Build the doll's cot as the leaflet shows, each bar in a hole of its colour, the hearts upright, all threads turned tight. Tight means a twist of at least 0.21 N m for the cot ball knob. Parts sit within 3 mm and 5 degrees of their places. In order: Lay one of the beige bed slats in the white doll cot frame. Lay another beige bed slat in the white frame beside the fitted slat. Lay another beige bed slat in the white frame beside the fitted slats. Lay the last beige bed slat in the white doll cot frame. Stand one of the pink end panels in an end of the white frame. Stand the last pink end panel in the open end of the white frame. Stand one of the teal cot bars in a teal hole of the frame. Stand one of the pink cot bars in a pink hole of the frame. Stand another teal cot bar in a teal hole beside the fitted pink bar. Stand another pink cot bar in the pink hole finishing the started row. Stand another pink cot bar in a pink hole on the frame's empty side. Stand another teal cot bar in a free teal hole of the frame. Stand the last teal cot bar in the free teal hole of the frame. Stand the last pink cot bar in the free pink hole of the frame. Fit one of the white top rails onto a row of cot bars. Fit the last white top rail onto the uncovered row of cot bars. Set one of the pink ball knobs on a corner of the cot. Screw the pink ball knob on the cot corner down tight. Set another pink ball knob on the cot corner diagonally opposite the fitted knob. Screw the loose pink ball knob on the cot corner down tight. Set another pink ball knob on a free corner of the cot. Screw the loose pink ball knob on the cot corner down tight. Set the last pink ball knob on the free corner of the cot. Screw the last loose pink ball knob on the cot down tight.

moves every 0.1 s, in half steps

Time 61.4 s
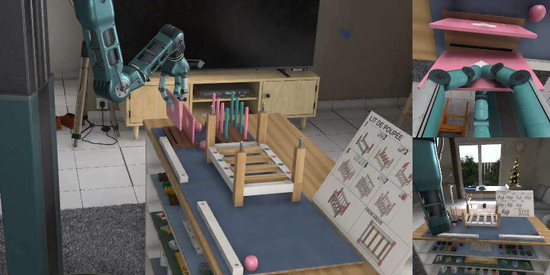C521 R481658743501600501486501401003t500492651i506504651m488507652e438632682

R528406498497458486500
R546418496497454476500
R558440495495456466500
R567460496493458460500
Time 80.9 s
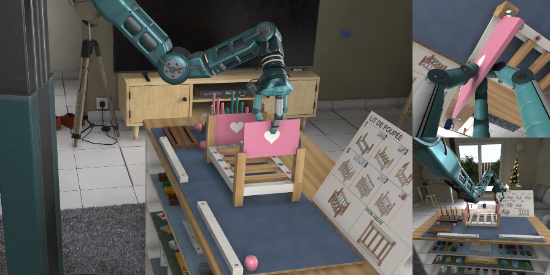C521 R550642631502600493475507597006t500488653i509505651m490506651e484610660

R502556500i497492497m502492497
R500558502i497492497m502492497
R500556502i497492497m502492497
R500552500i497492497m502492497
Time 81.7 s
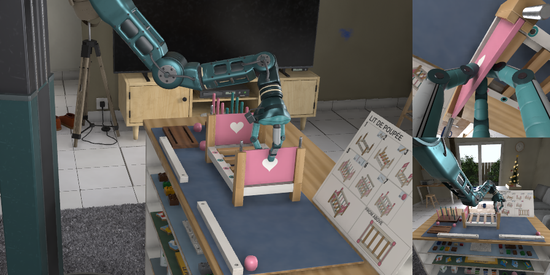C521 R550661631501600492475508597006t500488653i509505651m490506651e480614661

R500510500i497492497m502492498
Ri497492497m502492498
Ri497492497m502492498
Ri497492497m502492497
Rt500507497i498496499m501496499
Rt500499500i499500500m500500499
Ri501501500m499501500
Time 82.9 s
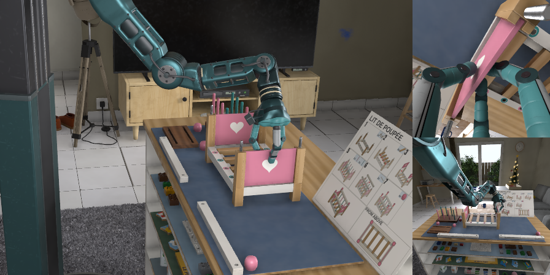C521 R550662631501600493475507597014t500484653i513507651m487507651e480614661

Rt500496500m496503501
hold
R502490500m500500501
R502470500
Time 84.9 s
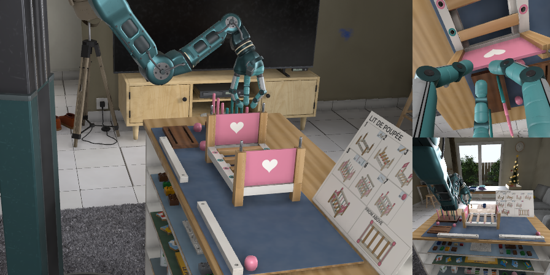C521 R538647705501600496413503549026t500478653i518510652m482511653e469619690

R482508606502462502500
R483508608502462502500
R482510606502464502500
R480510607502464502500
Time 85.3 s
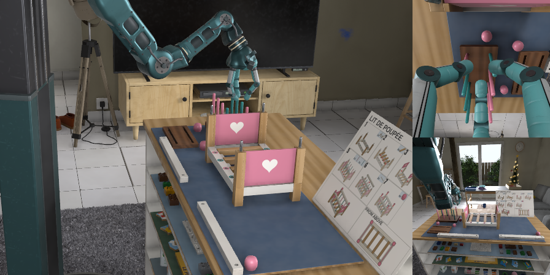C521 R534649729501600497403501523026t500478653i518510652m482511653e467617699

R480510607502462502500
R482508606504462501500
R482508606504464501500
R482510606502464502500
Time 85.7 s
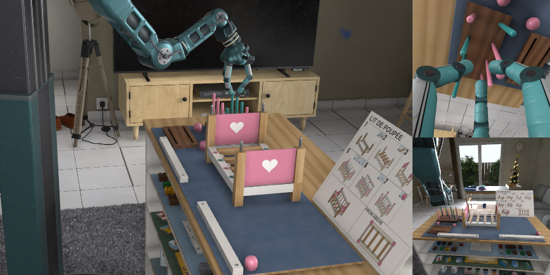C521 R530650749500600498400500498026t500478653i518510652m482511653e466612708

R492514604502460500500
R508524601504456499500
R516538584504460499500
R518550555504472499500
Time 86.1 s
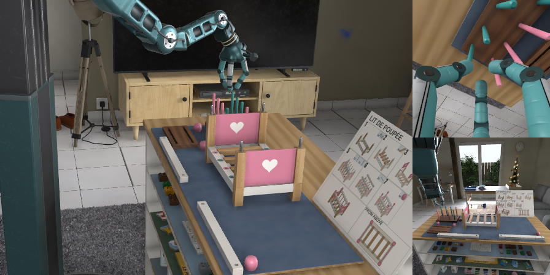C521 R530655773500600499407500465026t500478653i518510652m482511653e470602719

R514552528502486500500
R508548508502494500500
R504536499
R503520497
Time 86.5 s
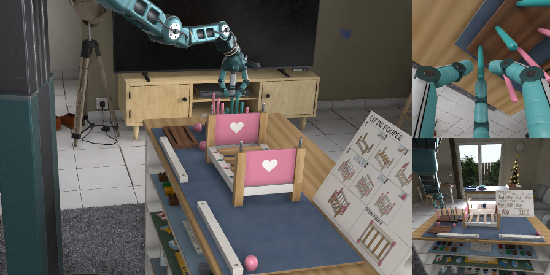C521 R531664777500600499409499458026t500478653i518510652m482511653e472597721

R502508500
hold
hold
hold
Rt500506500i496498500m505497500
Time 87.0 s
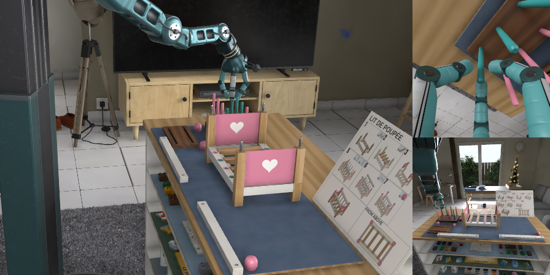C521 R532666777500600500409500458026t500478653i518510652m482511653e472597721

Rt500511500i491495500m509495500
Rt500504499i496498499m505497498
Rt500501500i499500500m502499500
Rt500503500i497498500m503498500
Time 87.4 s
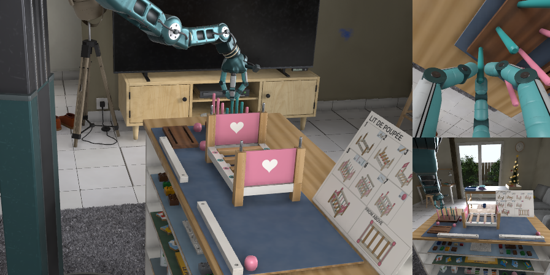C521 R532666777500600500409500458012t500485652i513507652m488507652e472597721

Rt500504499i496498499m504498499
Rt500502500i499499500m501499500
Rt500501499i499499499m502499499
Rt500505498i494497497m506496497
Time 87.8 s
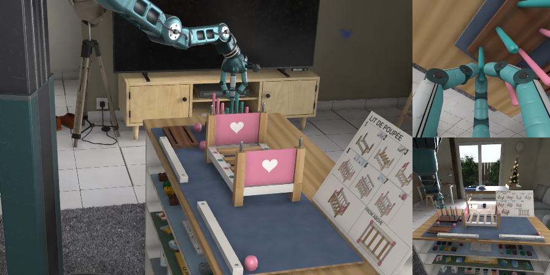C521 R532666777500600500409500458009t500488652i511507652m489506652e472597721

Rt500509496i489494494m511494494
R502494502t500509495i488493493m512493493
R502480502t500508496
R500470500i489494494
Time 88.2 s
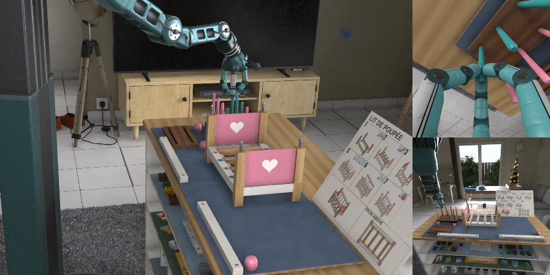C521 R532663777500600500409500458005t500490651i510506651m491505652e472598721

R500472498
R500480500
R500490500
R500496502
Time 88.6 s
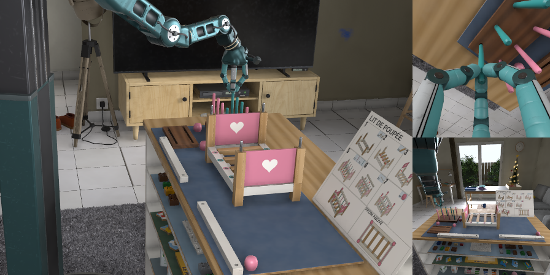C521 R532658777500600500409500458005t500489651i510506651m491505652e472599720

hold
hold
hold
R507478494500502500500
R512450491500504500500
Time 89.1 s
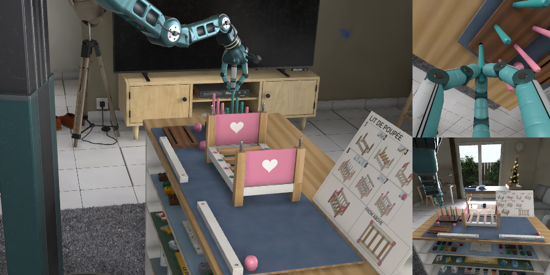C521 R532656777500600500409500459005t500489651i510506651m491505652e472599720

R520426487500506500500
R521412483500510500500
R523404474500512500500
R522410462500516502500
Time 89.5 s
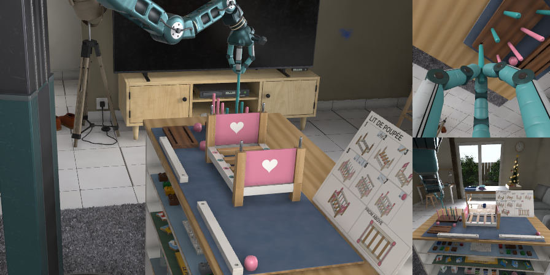C521 R537638773501600500406501465005t500489651i510506651m491505652e475596720

R523422444500524502500
R521438428498532500500
R520460412498538500500
R516480402498542500500
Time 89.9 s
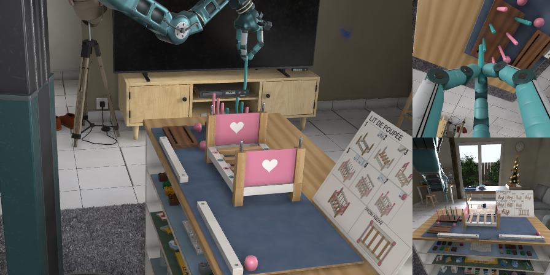C521 R541623758500600501401500487005t500489651i510506651m491505652e479596716

R512494397498544502500
R510500395500544502500
R510504395500544500500
R510504397498544500500
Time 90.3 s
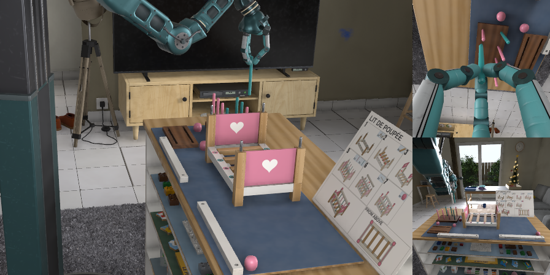C521 R544622735500600502402500520005t500489651i510506651m491505652e480602707

R510504397498544502500
R510504397498544502500
R512502397498544500500
R512504397498544500500
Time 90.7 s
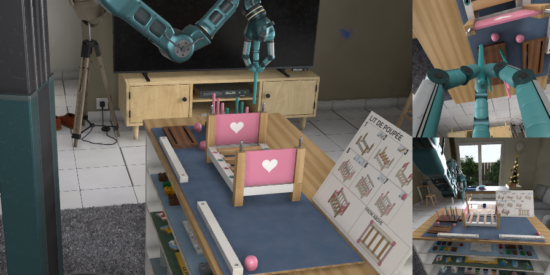C521 R546622713500600501414499551005t500489651i510506651m491505652e483605697

R513512399498546500500
R516526406498544502500
R525554435498536502500
R531580465498528500500
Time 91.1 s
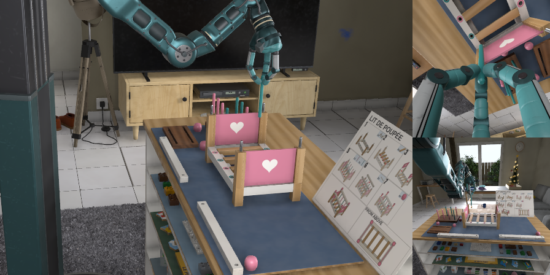C521 R550628694499600501435498576005t500489651i510506651m491505652e485606689

R535594490500518498500
R532592505500512498500
R520574508
R510550506500502498500
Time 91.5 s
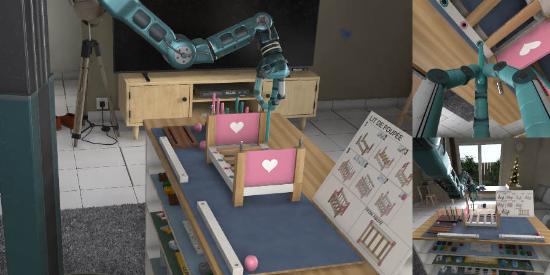C521 R556645693499600501443499582005t500489651i510506651m491505652e485607688

R503528503
R502512502
R500504500500500500500
R500502500
hold
